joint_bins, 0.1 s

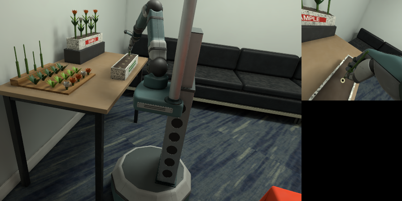R joints 64 25 96 16 24, 370 -562 910, 28 -1 -96, 13 -99 5, 5, tips 14 35 124, 24 52 125, 6 57 125. Torso joints 476. Base. Camera -68 1117 1281, 11 -90 -43, -98 -18 11

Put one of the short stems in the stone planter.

128 130 126 131 124 0 128 128 128 128 128 128 128 128 128 128 128 128 128
